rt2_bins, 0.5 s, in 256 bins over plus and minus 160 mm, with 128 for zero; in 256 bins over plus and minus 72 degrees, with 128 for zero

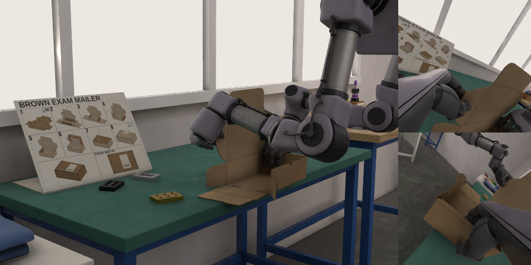R 416 -106 833, 8 8 -99, -8 99 8, 33, tips 16 26 123, 23 74 125, 5 76 125, -13 71 122, -33 72 110. L 465 159 963, 3 -91 -42, -100 1 -10, 0, tips 16 -41 124, 21 -53 125, 5 -52 125, -11 -50 121, -29 -50 109. Base. Camera -491 1353 1221, 65 -75 -16, -76 -65 0

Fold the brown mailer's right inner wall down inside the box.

0 128 128 128 128 128 128 229 128 134 127 127 123 128 128 124 128 128 127 128 129 125 128 128 128 128 128 128 128 255 128 128 128 128 128 128 128 128 128 128 128 128 128 128 128 128 128 128
